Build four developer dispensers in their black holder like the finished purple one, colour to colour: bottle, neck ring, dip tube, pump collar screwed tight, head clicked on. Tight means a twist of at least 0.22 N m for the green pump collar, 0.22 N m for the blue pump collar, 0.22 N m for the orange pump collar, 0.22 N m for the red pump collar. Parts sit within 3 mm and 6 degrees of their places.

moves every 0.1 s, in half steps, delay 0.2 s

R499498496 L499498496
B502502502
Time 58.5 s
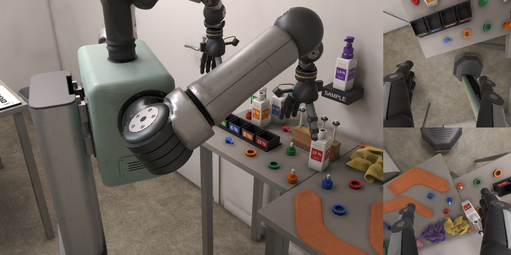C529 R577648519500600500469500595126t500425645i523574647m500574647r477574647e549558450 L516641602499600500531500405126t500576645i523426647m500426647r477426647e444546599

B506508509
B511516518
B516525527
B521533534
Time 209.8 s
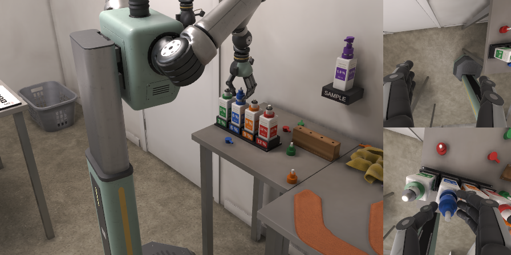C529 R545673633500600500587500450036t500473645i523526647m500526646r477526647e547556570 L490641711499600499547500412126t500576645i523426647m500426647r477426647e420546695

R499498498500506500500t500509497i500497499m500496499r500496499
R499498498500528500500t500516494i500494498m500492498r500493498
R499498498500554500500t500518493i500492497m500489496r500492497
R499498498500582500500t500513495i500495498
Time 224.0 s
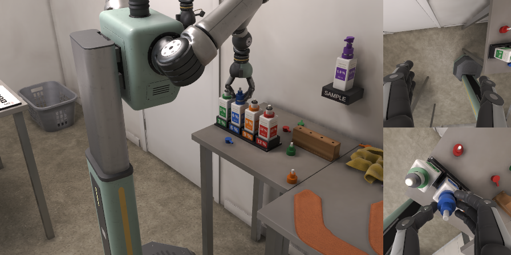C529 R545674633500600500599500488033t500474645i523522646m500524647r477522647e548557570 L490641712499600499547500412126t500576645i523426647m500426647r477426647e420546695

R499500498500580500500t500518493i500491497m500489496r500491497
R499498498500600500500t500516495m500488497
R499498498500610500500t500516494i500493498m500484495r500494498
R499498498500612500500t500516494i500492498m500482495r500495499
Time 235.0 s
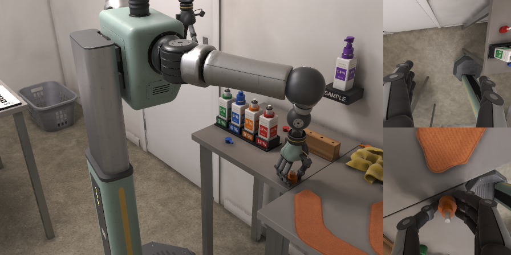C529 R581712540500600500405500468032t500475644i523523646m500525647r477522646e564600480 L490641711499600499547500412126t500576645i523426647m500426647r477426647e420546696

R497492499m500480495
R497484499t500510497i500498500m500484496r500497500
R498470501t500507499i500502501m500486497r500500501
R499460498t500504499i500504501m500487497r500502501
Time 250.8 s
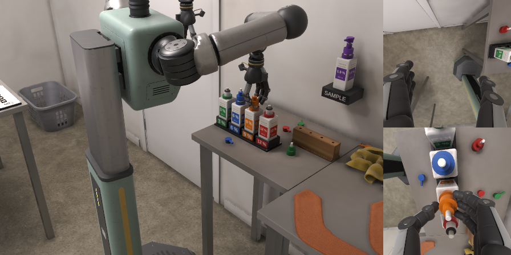C529 R557673617500600500579500561034t500476645i523520646m500527647r477520646e569578549 L490641711499600499547500412126t500576645i523426647m500426647r477426647e420546695

Rt500493499i500508500m500506499r500508500
Rt500494500m500504500r500508501
Rm500502500
R499498496500496500500m500499500
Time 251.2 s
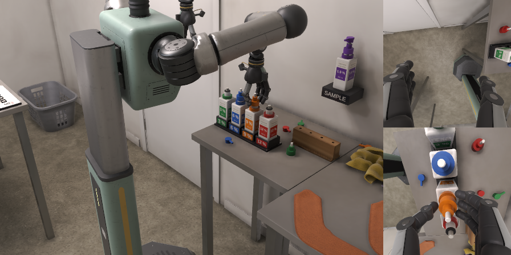C529 R557673617500600500579500561041t500472645i523526646m500530647r477525646e569578549 L490641712499600499547500412126t500576645i523426647m500426647r477426647e420546695

R499500496500474500500i500502501r500502500
R499500496500448500500
R500498496500422500500e493482505
R500498496502402499500
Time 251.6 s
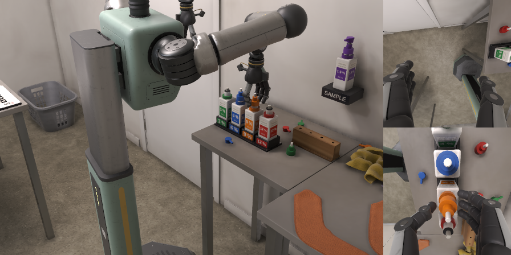C529 R557674617500600500570500571044t500469645i523530646m500531647r477529647e568578549 L490641712499600499547500412126t500576645i523426647m500426647r477426647e420546695

R499498498502392499500
R499498498500390500500e487472511
R501498497500390500500
R501498497500392500500
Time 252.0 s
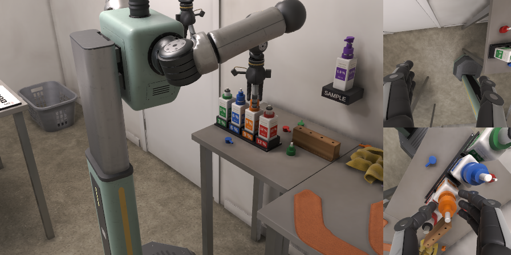C529 R557674617500600500504500600044t500469645i523530647m500531647r477530647e567574549 L490641711499600499547500412126t500576645i523426647m500426647r477426647e420546695

R499500496500392500500
R499498498502390499500e485474512
R499498498502392499500
R499498498500392500500
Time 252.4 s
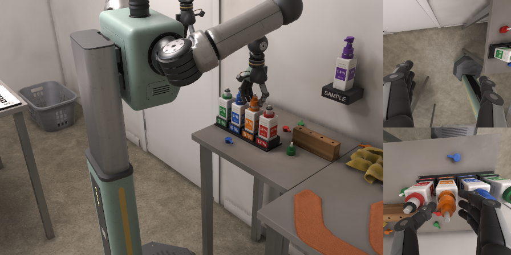C529 R557674617500600500429500570044t500469645i523530647m500531647r477530647e565568551 L490641712499600499547500412126t500576645i523426647m500426647r477426647e420546695

R499500496500390500500e480474516
R499498498502392499500
R499498498502394499500
R499498498500392500500e491492510
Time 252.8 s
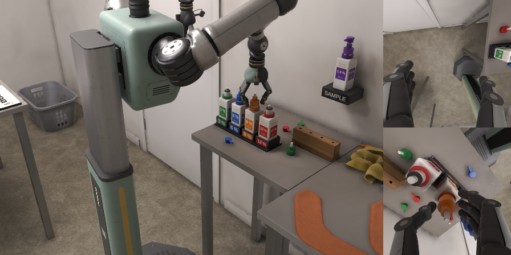C529 R558674618500600500400500495044t500469645i523530647m500531647r477530647e561562553 L490641712499600499547500412126t500576645i523426647m500426647r477426647e420546695

R499498496500392500500
R499498496502392499500e498500505
R497498499502390499500
R497500499500390500500e500504504
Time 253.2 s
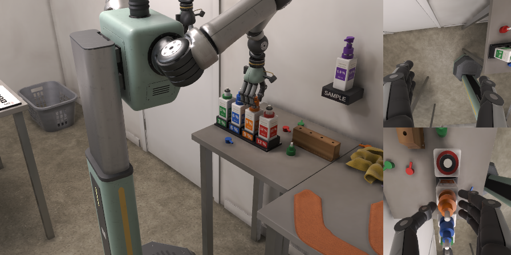C529 R557674618500600500435500424044t500469645i523530647m500531647r477530647e558558555 L490641711499600499547500412126t500576645i523426647m500426647r477426647e420546695

R499498496499390498500e501506504
R499500496502390499500e503506501
R499498496502392499500e497498503
R499498496500394500500t500502500i500497500m500498500r500498500e501502502
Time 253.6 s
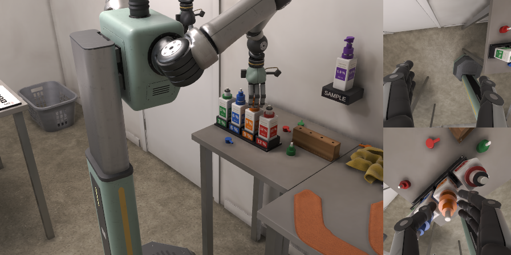C529 R557674618500600500513500401044t500469645i523530647m500531647r477530647e558558555 L490641712499600499547500412126t500576645i523426647m500426647r477426647e420546695

R497498497500410500500t500505500i500494500m500495500r500495500
R497500497500436500500m500495500r500495500e500502504
R499498496500464500500t500505500i500494500m500495500r500495500
Rt500505500m500495500r500495500
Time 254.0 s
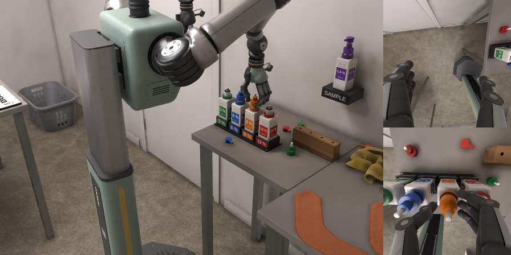C529 R557674618500600500575500434039t500471645i523527647m500528647r477527647e558557555 L490641711499600499547500412126t500576645i523426647m500426647r477426647e420546695

Rt500503499i500498499m500498499r500498499
R499498498502506499500t500510497i500495499m500495499r500496499
R499498498502526499500t500516494i500492497m500491497r500493497e513520495
R499498498500550500500t500517494i500492498m500489497r500493498
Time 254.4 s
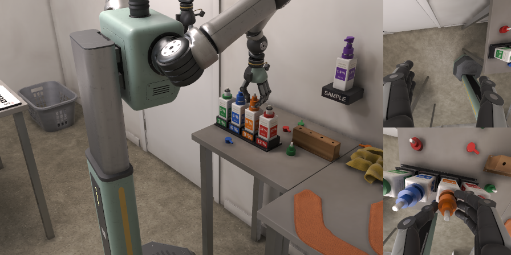C529 R557674618500600500581500441033t500475645i523522646m500525647r477523646e558557555 L490641711499600499547500412126t500576645i523426647m500426647r477426647e420546695

R501498497500578500500i500493498m500486496r500493498
R501498497500600500500t500512496m500484496r500496500
R499500498500606500500t500510497i500496499m500485497r500499501
R499500498500610500500t500509498m500489498
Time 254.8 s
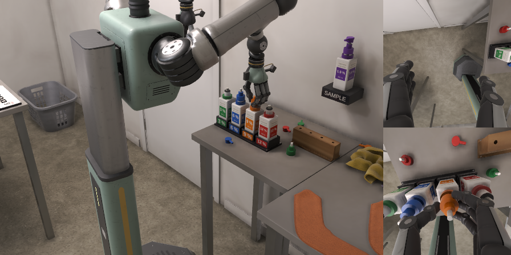C529 R557674618500600500547500412030t500480644i523517645m500527647r477515644e561562553 L490641712499600499547500412126t500576645i523426647m500426647r477426647e420546695

R499498498500610500500t500507498i500498500m500490498r500502501e513526495
R499498496500608500500t500505499i500499500m500492498r500503501
R500498496500608500500t500503499i500501500m500493498r500504500
R500500496500610500500t500501500r500504501e507518497
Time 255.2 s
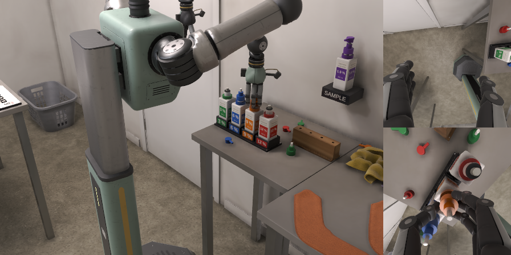C529 R557674618500600500467500406030t500479644i523518646m500527647r477516645e564568552 L490641712499600499547500412126t500576645i523426647m500426647r477426647e420546695

R500500496500610500500t500501500i500502501m500494499r500503501
R499498496500608500500t500501500r500503501e506518498
R499500496500608500500m500494498r500501500
R499500496500606500500t500501499m500496499r500501500e506516498
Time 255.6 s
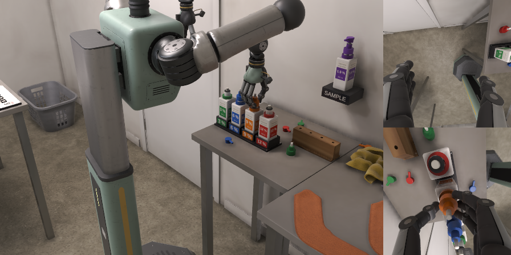C529 R558674618500600500408500460031t500477645i523519646m500526647r477520646e567572550 L490641711499600499547500412126t500576645i523426647m500426647r477426647e420546695

R500500494500610500500r500501500e503508501
R498500494500608500500m500495499e499496503
R497500497501608502500t500505499i500499499m500494499r500499500
R497498497501610502500t500508498i500497499m500493498r500497499e500502500
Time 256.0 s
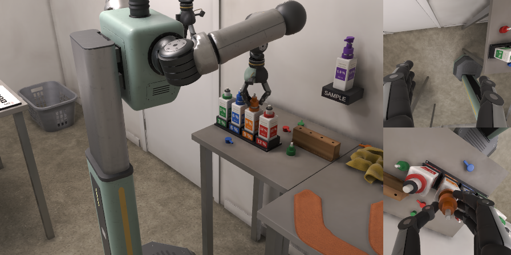C529 R558674617501600500408501539031t500476645i523520647m500525647r477521646e568575549 L490641712499600499547500412126t500576645i523426647m500426647r477426647e420546695

R499500496500608500500t500511497i500496499m500492498r500496499e497494503
R499500496500610500500t500510497e499500503
R497500497500608500500t500508498e500504504
R497500497500608500500t500506499i500498499m500494499r500501500e503510501
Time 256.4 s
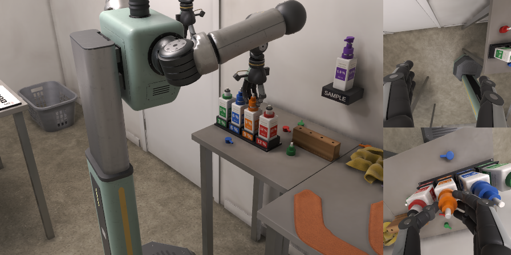C529 R557674617500600500466500594029t500478644i523519646m500525647r477518646e568575549 L490641711499600499547500412126t500576645i523426647m500426647r477426647e420546695

R497500499500608500500t500504499i500499499e501504502
R499500496500606500500t500503499m500495499e499500503
R499500496500588500500t500502500i500501500m500495499r500502501
R497500499500566500500i500499500m500497499
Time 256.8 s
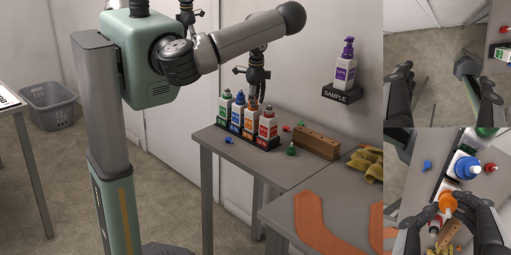C529 R557674617500600500546500589030t500477645i523519646m500525647r477519645e568576549 L490641711499600499547500412126t500576645i523426647m500426647r477426647e420546695

R499500498500538500500t500501500i500499500m500499500r500501500
R499498498502518499500t500501500i500499500m500501500r500499499
Rt500500499i500501500r500500499
Rt500499500m500501500r500501500
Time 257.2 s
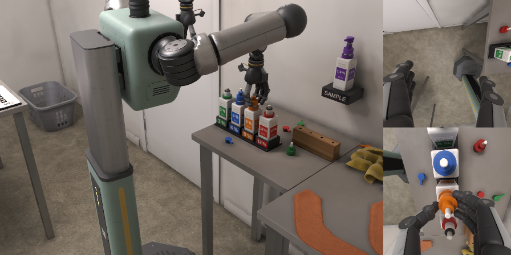C529 R557674617500600500578500563031t500477645i523519646m500526647r477520646e568578549 L490641711499600499547500412126t500576645i523426647m500426647r477426647e420546695

Ri500502500m500501500r500502500
Rt500496500i500504500m500503500r500504500
Rt500492500i500509500m500506500r500508501
Rm500505500r500508501
Rt500495500m500502500
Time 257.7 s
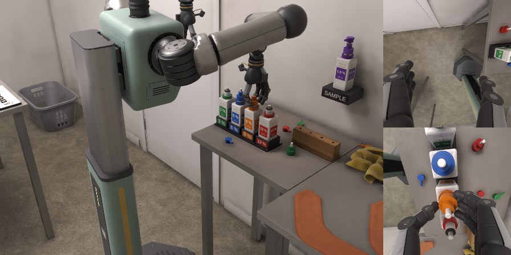C529 R557674618500600500579500561036t500474645i523522646m500528647r477522645e568578549 L490641712499600499547500412126t500576645i523426647m500426647r477426647e420546695

R499498496500496500500m500499500r500504501e497492503
R499498496500474500500
R499498496500448500500
R499500496500422500500r500501500
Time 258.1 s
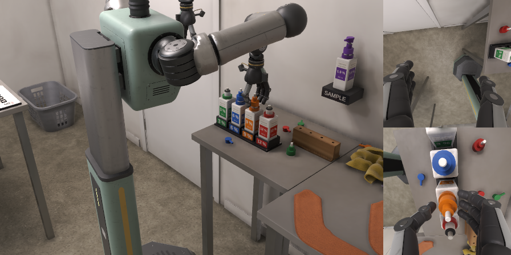C529 R557674617500600500576500564045t500469645i523529646m500531647r477529647e568577549 L490641712499600499547500412126t500576645i523426647m500426647r477426647e420546695

R499500496500402500500e492480507
R499498498500392500500
R501498497500392500500e488472509
R500500496500392500500
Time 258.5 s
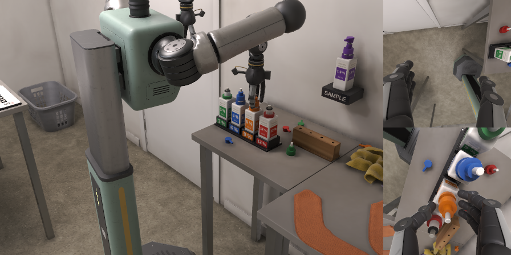C529 R557674617500600500524500597044t500468645i523529646m500530647r477530647e567574550 L490641712499600499547500412126t500576645i523426647m500426647r477426647e420546695

R501498497502392499500
R501498497500392500500e487474509
R499498498500392500500
R499498498500392500500
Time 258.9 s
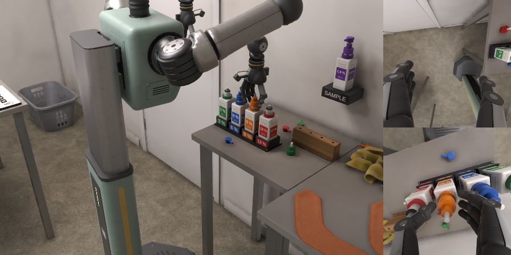C529 R557674617500600500444500583044t500468645i523529646m500530647r477530647e565568551 L490641712499600499547500412126t500576645i523426647m500426647r477426647e420546695

R499498496500394500500e482474514
R499498498502392499500
R499498498502392499500
R499498498500390500500e491490510
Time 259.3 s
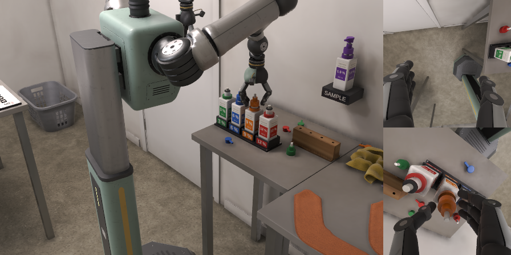C529 R558674618500600500401500517044t500468645i523529646m500530647r477530647e561562553 L490641712499600499547500412126t500576645i523426647m500426647r477426647e420546695

R499498498500392500500
R499500498500390500500e498500505
R497500499502390499500e501504502
R497498497502390499500e503506501
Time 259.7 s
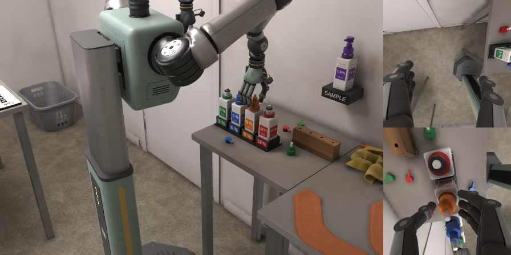C529 R558674618500600500421500439044t500468645i523529646m500530647r477530647e559558555 L490641711499600499547500412126t500576645i523426647m500426647r477426647e420546695

R499498496500392500500
R499498496500390500500e498502505
R497498497502392499500e504510500
R497498497502392499500e503504501
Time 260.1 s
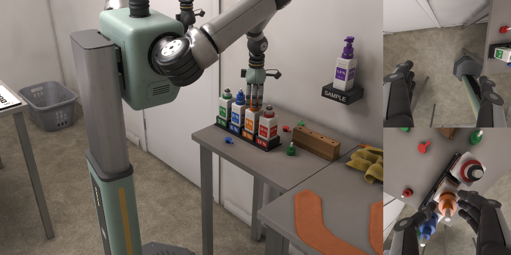C529 R557674618500600500492500400044t500468645i523529646m500530647r477530647e558558555 L490641711499600499547500412126t500576645i523426647m500426647r477426647e420546695

R499498496500390500500e498500505
R499500496500392500500e498500505
R499498496500396500500t500502500i500499501m500497500r500498500e503506501
R499498496502412499500t500505500i500496501m500494500r500494500
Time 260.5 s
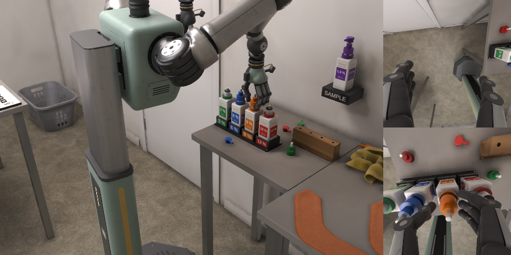C529 R557674618500600500567500426044t500468645i523529646m500530647r477530647e558558555 L490641711499600499547500412126t500576645i523426647m500426647r477426647e420546695

R499500496502434499500
R499498496500464500500t500505500i500494500m500494500r500494500
R499498496500490500500t500505500i500495500m500495500r500496500
Rt500506499i500496499m500496499r500497499
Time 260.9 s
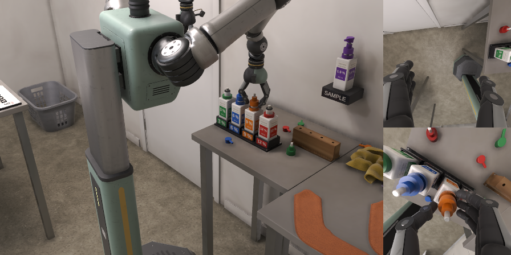C529 R557674618500600500597500476036t500472645i523526647m500526647r477525647e558558555 L490641711499600499547500412126t500576645i523426647m500426647r477426647e420546695

R499498498500504500500t500512496i500494498m500493498r500494498
R499498498500526500500t500514495i500494498m500491497r500493498
R499498498500552500500t500513495i500495498m500490497
R499498498500580500500t500512496i500496499m500488496r500496499
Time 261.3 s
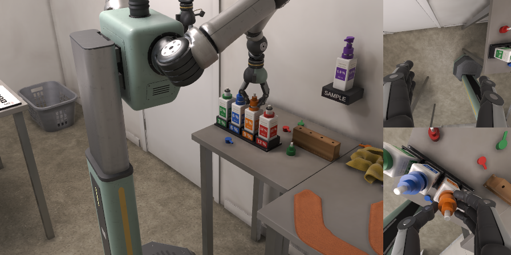C529 R557674618500600500597500474031t500477644i523520646m500525647r477520646e558557555 L490641711499600499547500412126t500576645i523426647m500426647r477426647e420546695

R499498498500600500500t500513496i500494499m500483496r500495499
R499500498500608500500t500514496m500483495
R499498498500612500500t500516495m500481495r500496499
R499498498500612500500t500518493i500494498m500480494r500497499
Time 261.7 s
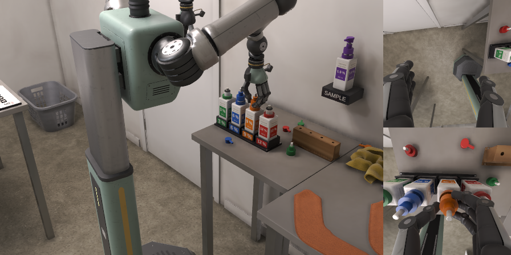C529 R557674618500600500563500422030t500479644i523517645m500526647r477514644e561562554 L490641712499600499547500412126t500576645i523426647m500426647r477426647e420546695

R501498497500612500500i500493498
R501498497500610500500t500519492i500491497m500478493r500497499e512526493
R501498497502610499500
R499500496500610500500
